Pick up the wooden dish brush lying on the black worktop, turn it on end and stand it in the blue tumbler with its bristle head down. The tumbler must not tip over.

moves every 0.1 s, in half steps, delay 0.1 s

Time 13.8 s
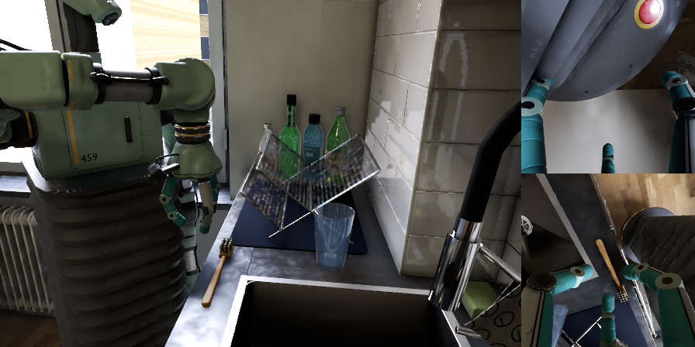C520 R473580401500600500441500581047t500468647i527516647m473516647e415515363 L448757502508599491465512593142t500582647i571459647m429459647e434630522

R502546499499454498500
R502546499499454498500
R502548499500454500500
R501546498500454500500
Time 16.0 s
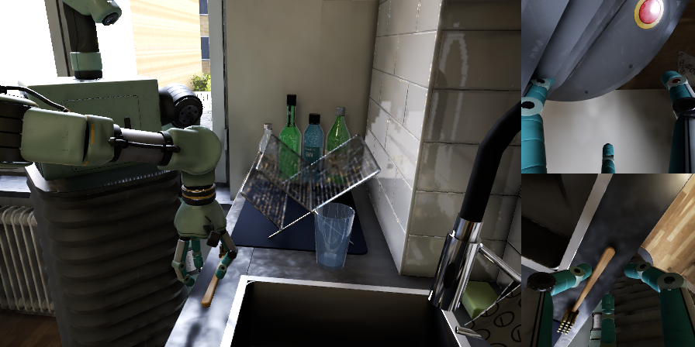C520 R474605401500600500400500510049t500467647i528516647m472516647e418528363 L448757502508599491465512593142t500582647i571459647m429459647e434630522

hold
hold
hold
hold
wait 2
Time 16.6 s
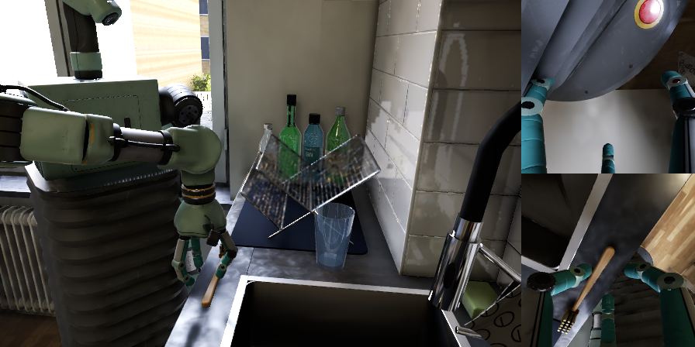C520 R474605401500600500401500510049t500467647i528516647m472516647e418528363 L448757502508599491465512593142t500582647i571459647m429459647e434630522

hold
hold
hold
hold
hold
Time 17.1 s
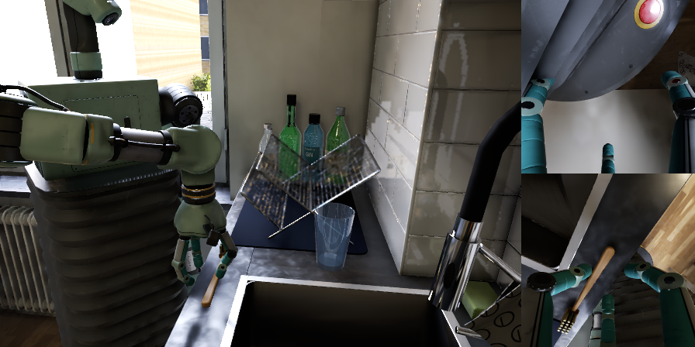C520 R474605401500600500401500510049t500467647i528516647m472516647e418528363 L448757502508599491465512593142t500582647i571459647m429459647e434630522

hold
hold
hold
hold
hold
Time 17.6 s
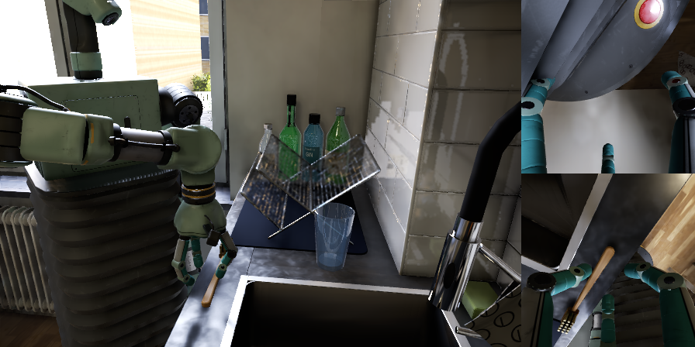C520 R474605401500600500401500510049t500467647i528516647m472516647e418528363 L448757502508599491465512593142t500582647i571459647m429459647e434630522

hold
hold
hold
hold
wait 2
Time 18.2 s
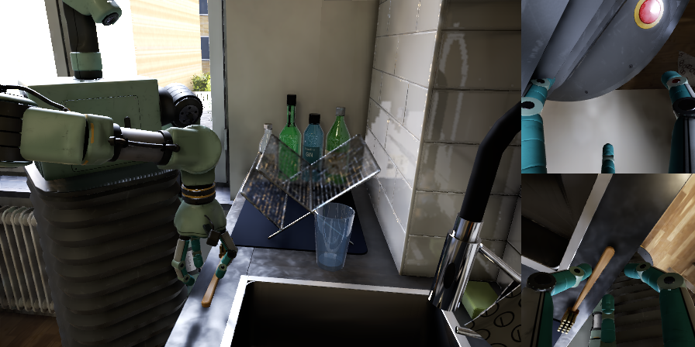C520 R474605401500600500401500510049t500467647i528516647m472516647e418528363 L448757502508599491465512593142t500582647i571459647m429459647e434630522

hold
hold
hold
hold
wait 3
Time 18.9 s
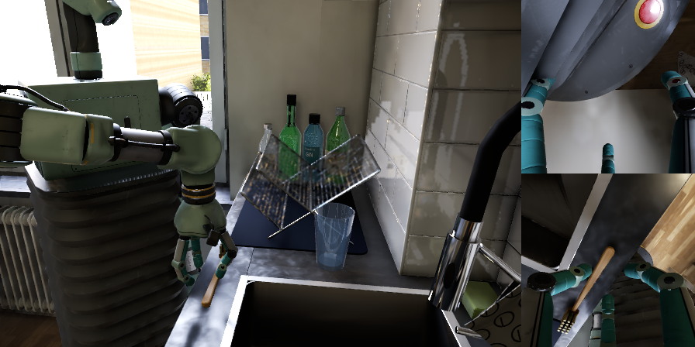C520 R474605401500600500401500510049t500467647i528516647m472516647e418528363 L448757502508599491465512593142t500582647i571459647m429459647e434630522

hold
hold
hold
hold
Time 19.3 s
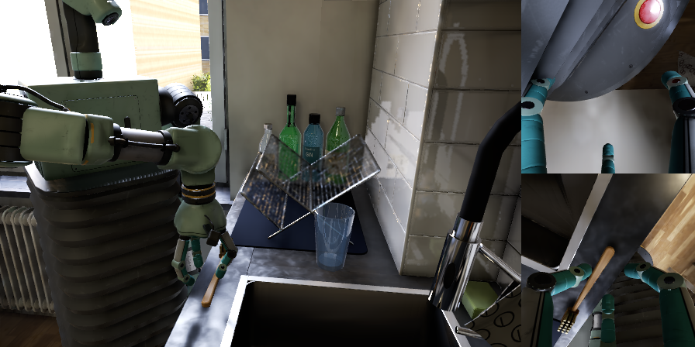C520 R474605401500600500401500510049t500467647i528516647m472516647e418528363 L448757502508599491465512593142t500582647i571459647m429459647e434630522

hold
hold
hold
hold
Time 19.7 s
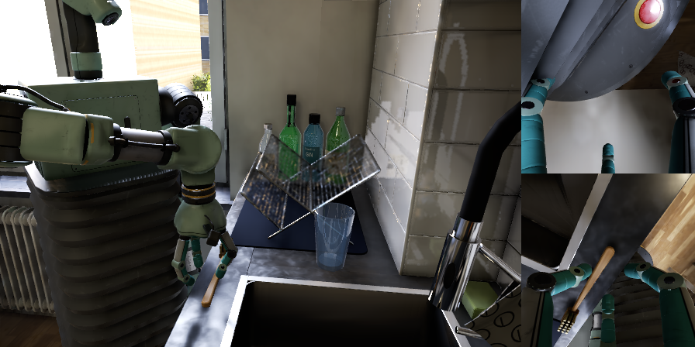C520 R474605401500600500401500510049t500467647i528516647m472516647e418528363 L448757502508599491465512593142t500582647i571459647m429459647e434630522

R498514501t500502500i499499500m501499500
R500532500499500498500
R500546500
R500550500
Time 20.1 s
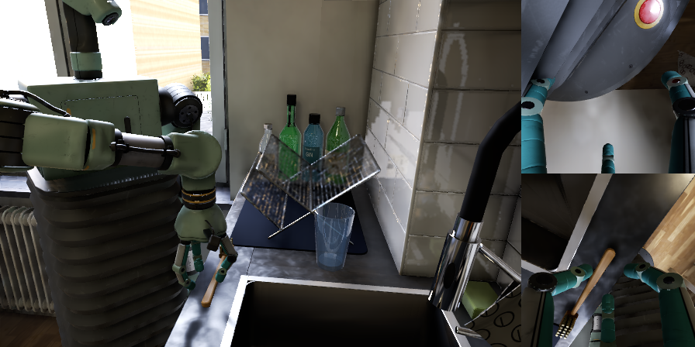C520 R474608401500600500401500510047t500469647i527516647m473516647e418529363 L448757502508599490465512593142t500582647i571459647m429459647e434630522

R498544501
R498536501
R498524501
R498516501
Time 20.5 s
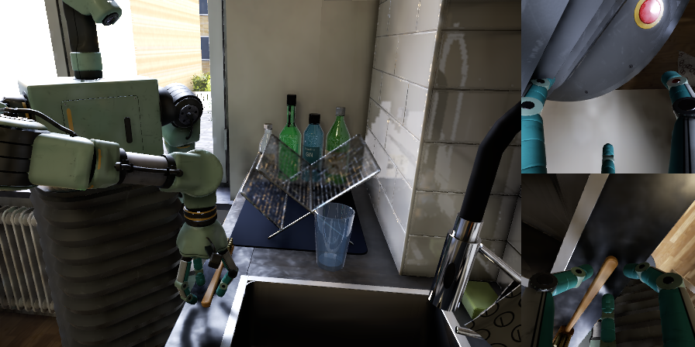C520 R475616401500600500400500510046t500469647i527515647m473515647e419535363 L448757502508599491465512593142t500582647i571459647m429459647e434630522

hold
hold
Rt500505500i495497500m505497500
hold
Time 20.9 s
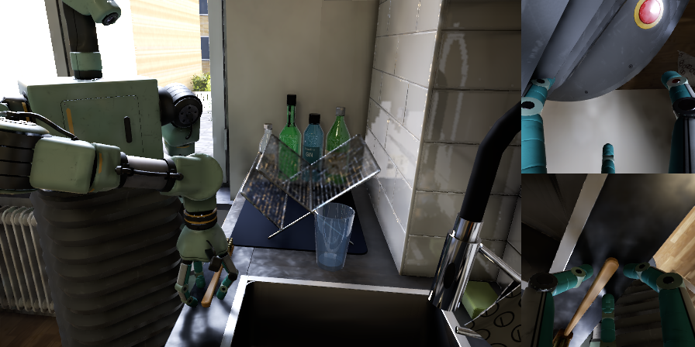C520 R475617401500600500400500510045t500470647i527515647m473515647e420536363 L448757502508599490465512593142t500582647i571459647m429459647e434630522

Rt500505500
Rt500505500i495497500m505497500
R498504501t500505500i495498500m505498500
Rt500505500i495498500m505498500
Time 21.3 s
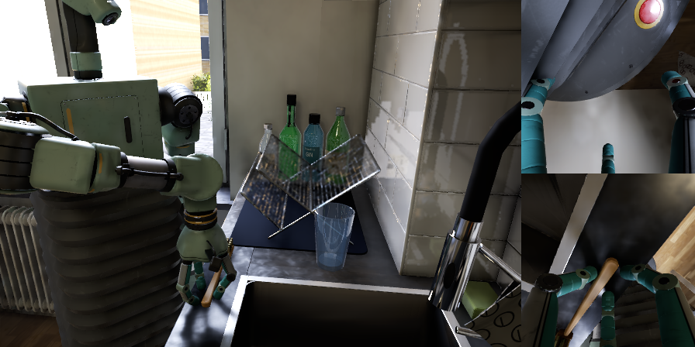C520 R475617401500600500400500510034t500476647i522512647m478512647e420536363 L448757502508599490465512593142t500582647i571459647m429459647e434630522

Rt500505500i495498500m505498500
Rt500505500i495498500m504497500
Rt500501500i496497500m504497500
Ri496497500m504497500
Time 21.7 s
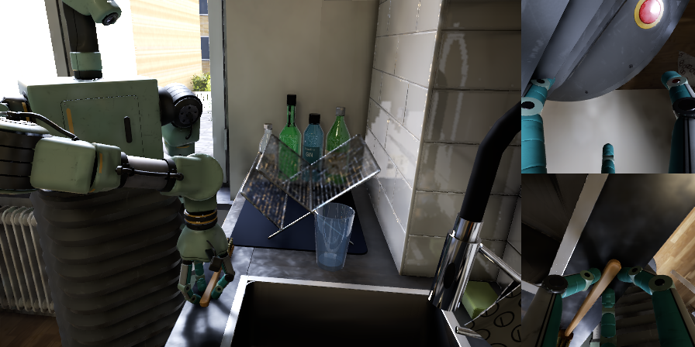C520 R475617401500600500401500510024t500480647i517511647m484510647e420536363 L448757502508599490465512593142t500582647i571459647m429459647e434630522

Ri495496500m500499500
Rm499500500
Ri495497500
Ri495496500
hold
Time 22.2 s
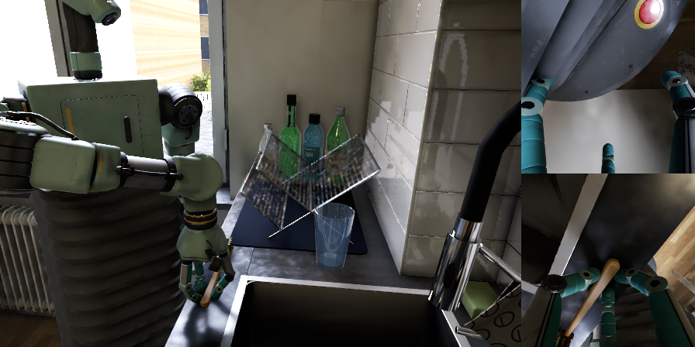C520 R475617401500600499401500510022t500479647i514509647m483510647e420536363 L448757502508599491465512593142t500582647i571459647m429459647e434630522

Ri495496500
Ri495496500
Rt500501499i495496499
Ri495495499
Ri495495499
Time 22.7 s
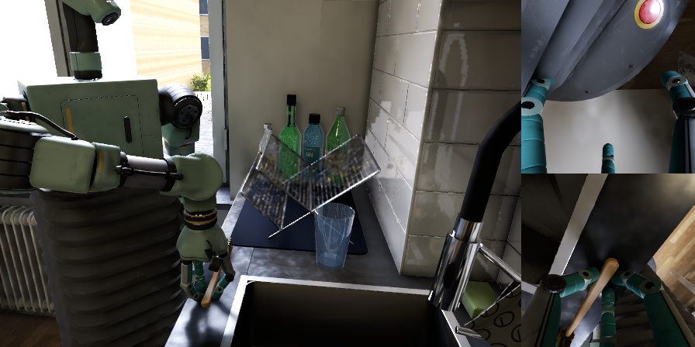C520 R475617401500600499401500510019t500478647i509507647m483510647e420536363 L448757502508599491465512593142t500582647i571459647m429459647e434630522

hold
Ri495496500
Rt500514494i486490490m515492492
Rt500526487i473483476m529484480
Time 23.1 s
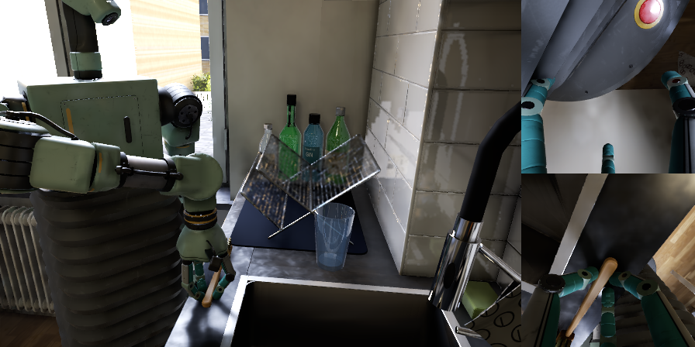C520 R475617401500600499401500510018t500477647i507506648m483509647e420536363 L448757502508599491465512593142t500582647i571459647m429459647e434630522

Rt500534479i466478463m536480469
Ri470478466m529483474
Rt500531481i471477468
Ri471477467
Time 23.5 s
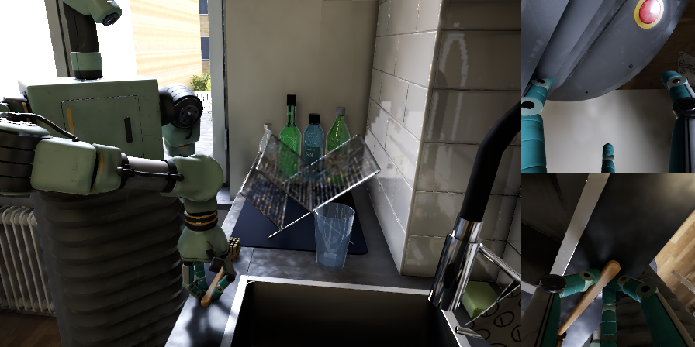C520 R475618401501600500401501510008t500481645i501507645m492506643e420536363 L448757502508599491465512593142t500582647i571459647m429459647e434630522

hold
hold
hold
hold
hold
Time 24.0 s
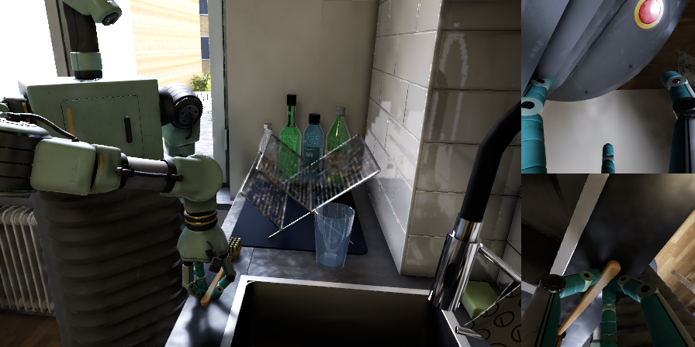C520 R475618401501600500401501510008t500481645i501507645m492506643e420536363 L448757502508599491465512593142t500582647i571459647m429459647e434630522

hold
hold
hold
hold
hold
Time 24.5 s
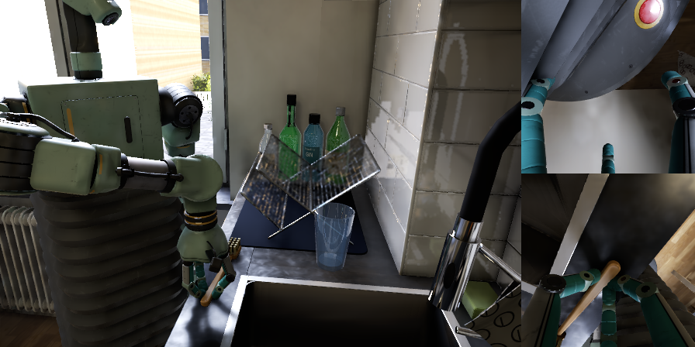C520 R475618401501600500401501510008t500481645i501507645m492506643e420537363 L448757502508599490465512593142t500582647i571459647m429459647e434630522

hold
hold
hold
hold
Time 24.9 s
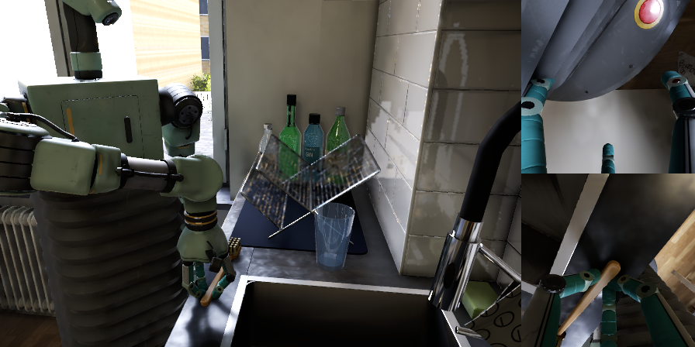C520 R475618401501600500401501510008t500481645i501507645m492506643e420537363 L448757502508599490465512593142t500582647i571459647m429459647e434630522

hold
hold
hold
hold
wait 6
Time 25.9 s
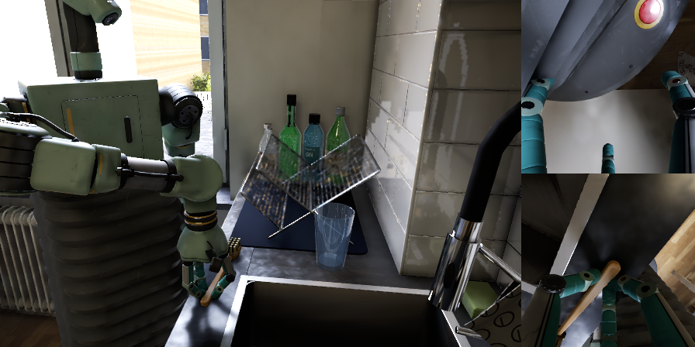C520 R475618401501600500401501510008t500481645i501507645m492506643e420537363 L448757502508599490465512593142t500582647i571459647m429459647e434630522

hold
hold
hold
hold
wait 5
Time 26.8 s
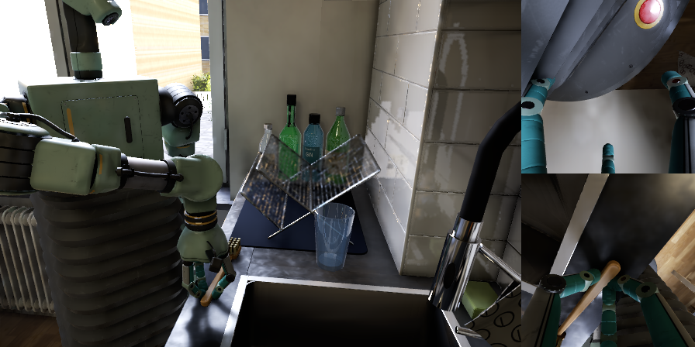C520 R475618401501600500401501510008t500481645i501507645m492506643e420537363 L448757502508599490465512593142t500582647i571459647m429459647e434630522

hold
hold
hold
hold
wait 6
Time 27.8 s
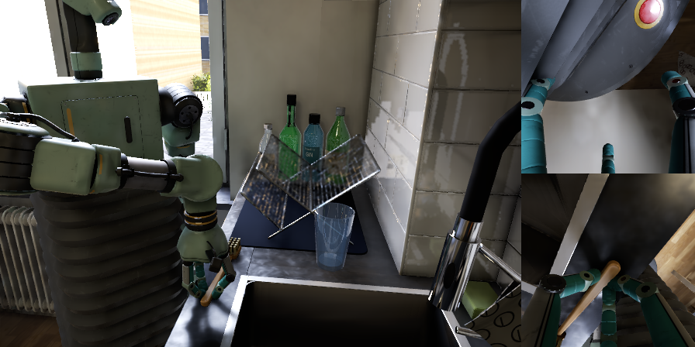C520 R475618401501600500401501510008t500481645i501507645m492506643e420537363 L448757502508599490465512593142t500582647i571459647m429459647e434630522

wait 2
R499486498498496501500
R506470498496490501500
R518444497492482500500
R527428499488474501500
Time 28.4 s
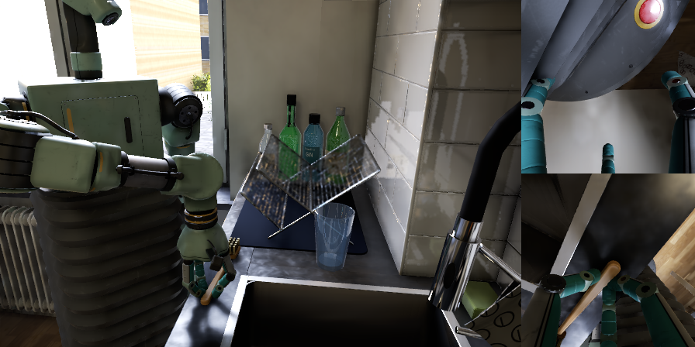C520 R476615400501600498400501507008t500481645i501507645m492506643e421533364 L448757502508599491465512593142t500582647i571459647m429459647e434630522

R535416500484468501500
R540412503481462499500
R543416506480458497500
R544422508480458497500
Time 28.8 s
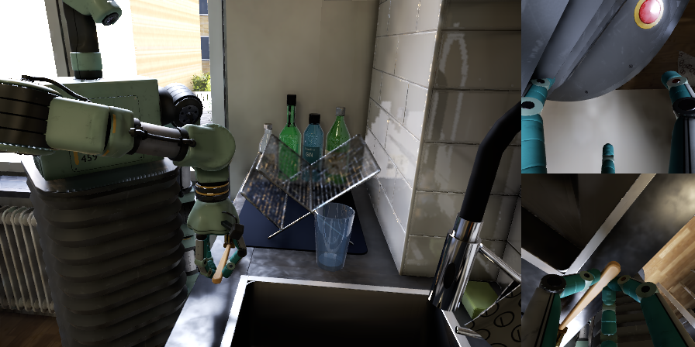C520 R481603400501600490401500490008t500481645i501507645m492506643e424523369 L448757502508599490465512593142t500582647i571459647m429459647e434630522

R543428511480458495500
R543432512479458493500
R542438515479458492500
R542442517481458491500
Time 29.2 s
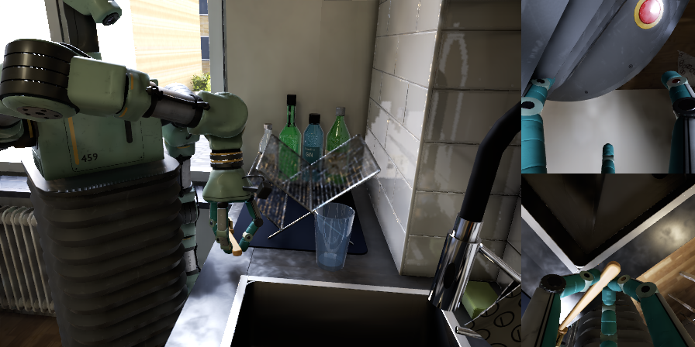C520 R490590401507598479406500465008t500481645i501507645m492506643e428513378 L448757502508599491465512593142t500582647i571459647m429459647e434630522

R541444519480458489500
R542444521480458489500
R542444521482458487500
R542444523483458486500
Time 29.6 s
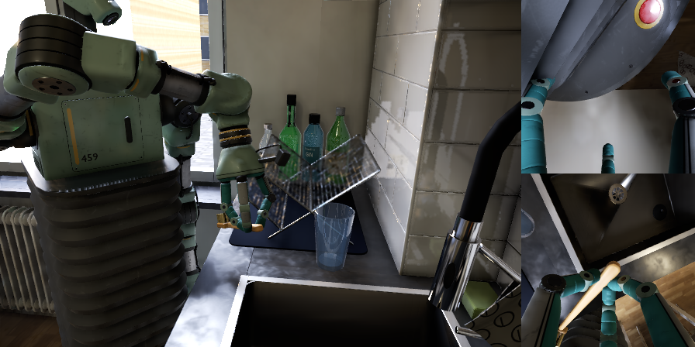C520 R499579405521593470420499440008t500481645i501507645m492506643e430504386 L448757502508599490465512593142t500582647i571459647m429459647e434630522

R542444523483458484500
R543446525483460484500
R543446527484460482500
R543446527486460481500
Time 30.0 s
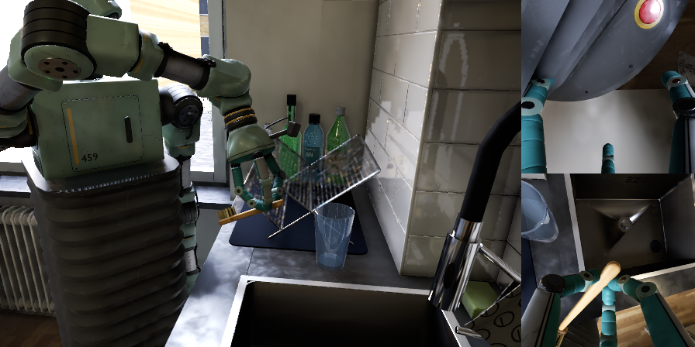C520 R506571408535588468435498424008t500481645i501507645m492506643e429501389 L448757502508599490465512593142t500582647i571459647m429459647e434630522

R543444527488458479500
R541444528488460479500
R542444530489460476500
R544444531489460476500
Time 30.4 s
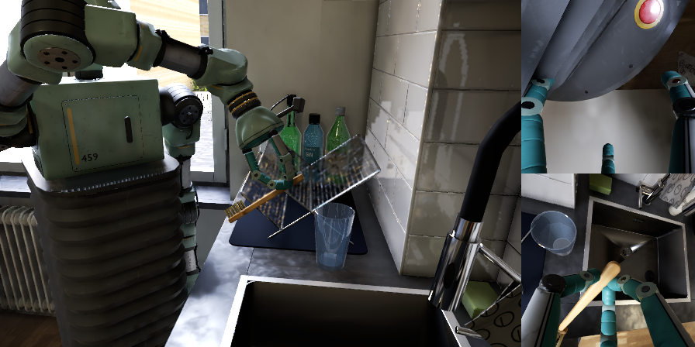C520 R516561414555579472458497409008t500481645i501507645m492506643e428497390 L448757502508599490465512593142t500582647i571459647m429459647e434630522

R544442531491460476500
R546442530493460475500
R546442530495460474500
R547444532494460473500
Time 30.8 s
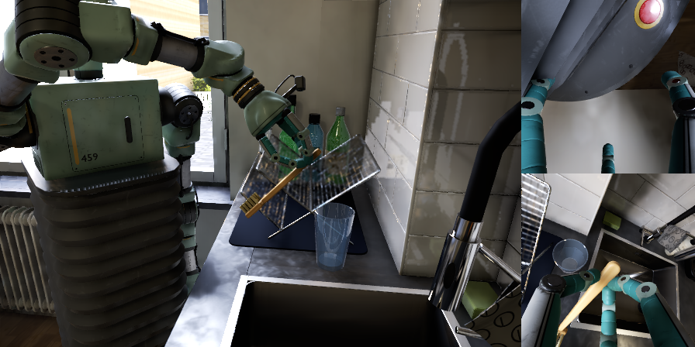C520 R525551419571568484481496402008t500481645i501507645m492506643e427498388 L448757502508599490465512593142t500582647i571459647m429459647e434630522

R547444532496462472500
R549446532498462471500
R549450532500462471500
R551454531501464468500
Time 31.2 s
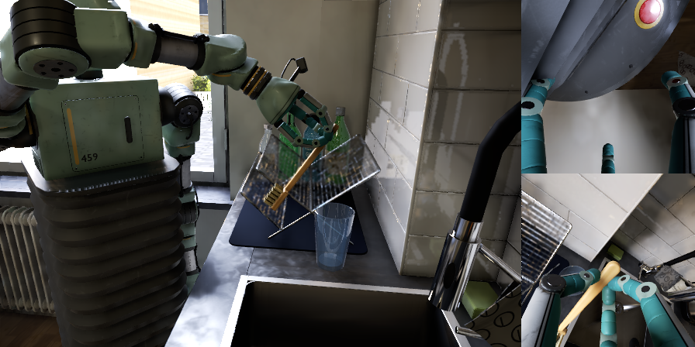C520 R534542425582557498501495400008t500481645i501507645m492506643e428501386 L448757502508599490465512593142t500582647i571459647m429459647e434630522

R551460531503464468500
R553466531505466467500
R547478526506470469500
R540490522505476474500
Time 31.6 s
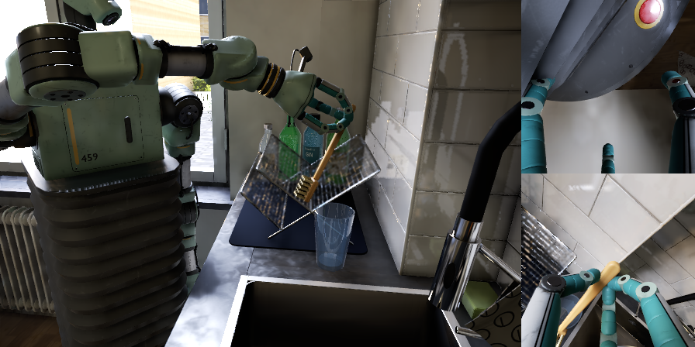C520 R544535431590541518522495403008t500481645i501507645m492506643e431510383 L448757502508599491465512593142t500582647i571459647m429459647e434630522

R530500516504482478500
R520504511504488484500
hold
R501500504
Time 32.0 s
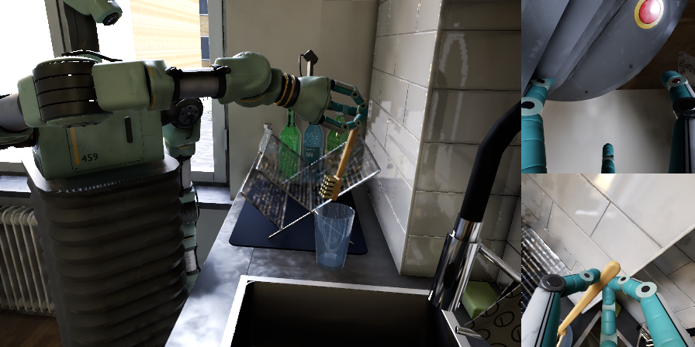C520 R550534434591528530533493406008t500481645i501507645m492506643e434520383 L448757502508599491465512593142t500582647i571459647m429459647e434630522

hold
hold
hold
hold
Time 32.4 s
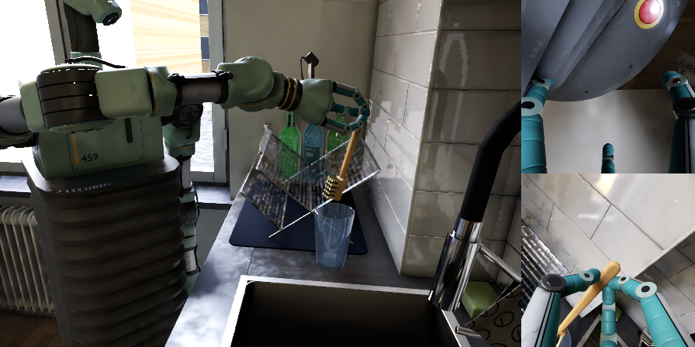C520 R551535435591526531534493406008t500481645i501507645m492506643e435521384 L448757502508599490465512593142t500582647i571459647m429459647e434630522

hold
hold
hold
hold
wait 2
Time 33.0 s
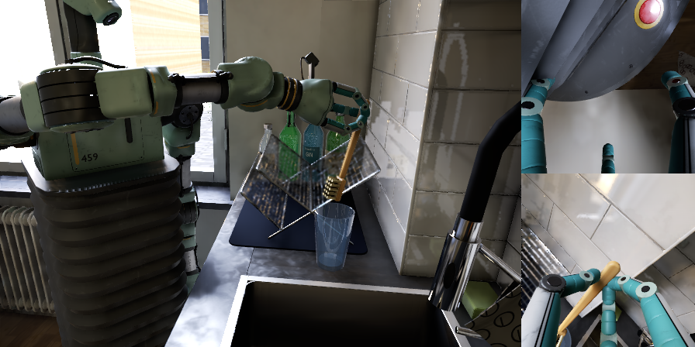C520 R551535435591526531534493406008t500481645i501507645m492506643e435521384 L448757502508599490465512593142t500582647i571459647m429459647e434630522

hold
hold
hold
hold
hold
